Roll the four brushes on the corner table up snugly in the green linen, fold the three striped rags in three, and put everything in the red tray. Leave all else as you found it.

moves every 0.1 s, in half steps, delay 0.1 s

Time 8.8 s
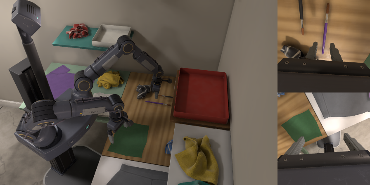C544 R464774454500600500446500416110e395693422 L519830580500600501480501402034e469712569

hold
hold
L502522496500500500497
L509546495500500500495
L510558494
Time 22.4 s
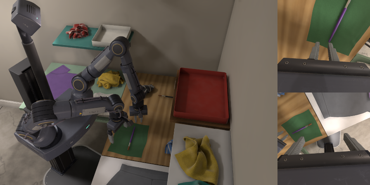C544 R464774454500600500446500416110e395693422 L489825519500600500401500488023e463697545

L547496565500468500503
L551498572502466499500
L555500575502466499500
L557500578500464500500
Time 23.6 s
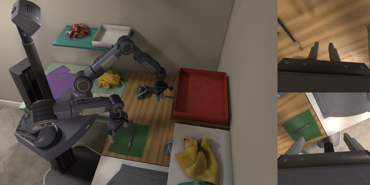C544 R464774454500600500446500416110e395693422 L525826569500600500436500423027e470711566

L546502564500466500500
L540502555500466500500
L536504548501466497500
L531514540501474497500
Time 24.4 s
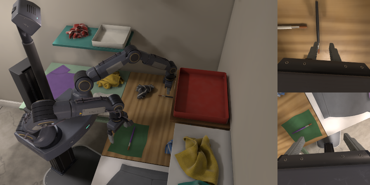C544 R464774454500600500446500416110e395693422 L542832591500600500472500404030e478732571

L514542519501488497500
L507522512501492497500
hold
hold
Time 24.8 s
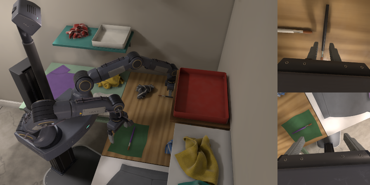C544 R464774454500600500446500416110e395693422 L546841595500600500480500402030e481744572

hold
L497498499
hold
L497504499500500500497
L499514498
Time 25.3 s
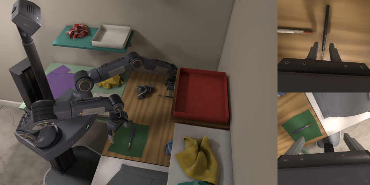C544 R464774454500600500446500416110e395693422 L546841595500600500480500402030e481744572

L499522498
L499524498500500500496
L497522499
L497522499
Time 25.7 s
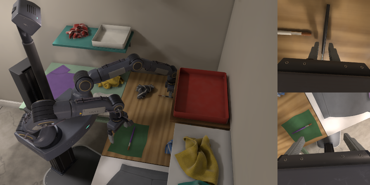C544 R464774454500600500446500416110e395693422 L546845595500600500480500402026e481748572

L497518499
hold
hold
hold
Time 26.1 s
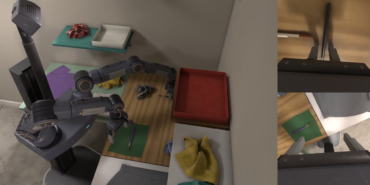C544 R464774454500600500446500416110e395693422 L546849595500600500480500402026e482751572

hold
hold
L496496498
hold
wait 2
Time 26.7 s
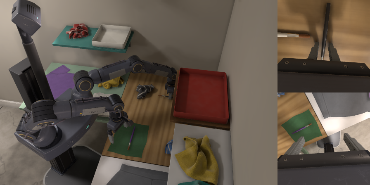C544 R464774454500600500446500416110e395693422 L546849595500600500480500402026e482751572

L497498499500500500496
hold
hold
L497496499500500500496
hold
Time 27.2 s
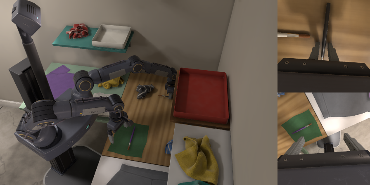C544 R464774454500600500446500416110e395693422 L546849595500600500480500402018e482751572

L499498498502500499496
hold
L497498499500500500496
hold
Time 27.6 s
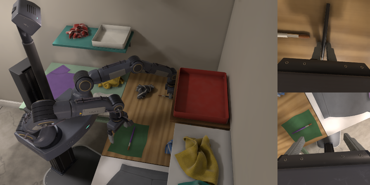C544 R464774454500600500446500416110e395693422 L546849595500600500480500402010e482751572

L497496499500500500497
hold
hold
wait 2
L490480492499506498500
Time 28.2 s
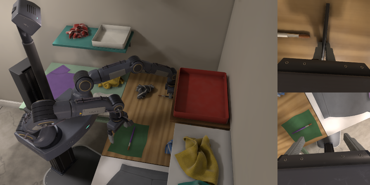C544 R464774454500600500446500416110e395693422 L546849595500600500480500402009e482751572

L481460484499514498500
L476444475500516500500
L473442472500516500500
L472450470500516500500
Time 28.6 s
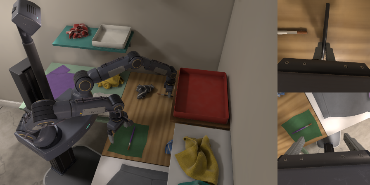C544 R464774454500600500446500416110e395693422 L543842592500600500472500404009e480740572

L469460468500516500500
L464474461500522500500
L463484455500530500500
L459488448500534500500
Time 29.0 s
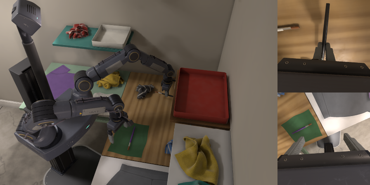C544 R464774454500600500446500416110e395693422 L537834585501600500460500408009e477726570

L456488443500534500500
L452488436501534502500
L446490430501534502500
L444490424498534501500
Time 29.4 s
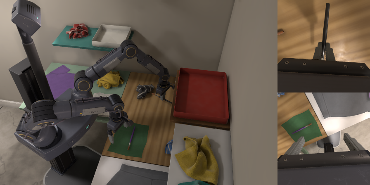C544 R464774454500600500446500416110e395693422 L528832573500600500438501421009e473717567

L444492424498532501500
L442492420500534500500
L440492417500534500500
L442492416500534500500
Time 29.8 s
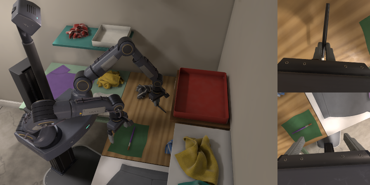C544 R464774454500600500446500416110e395693422 L517831556500600500420500440009e470708561

L442494416500534500500
L442496416500534500500
L443496418500532500500
L447496420498532501500
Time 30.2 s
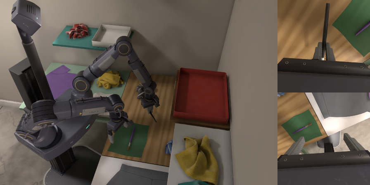C544 R464774454500600500446500416110e395693422 L505830538501600500408501461009e468703553

L446496423498534501500
L449496428500534500500
L454498432500534500500
L458508434500528500500
